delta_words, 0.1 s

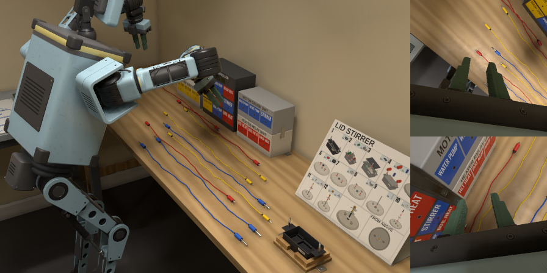R 63 792 1815, 62 75 -23, -35 0 -94, 40. L -272 607 1989, 11 97 20, 88 0 -48, 28. Base. Camera 970, 0 47 88, 100 0 0

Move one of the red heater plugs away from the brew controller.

R left 3 down 17 away 22 cw 3 L left 12 down 32 away 27 tipaway 4 ccw 8 tipright 2 B500500500
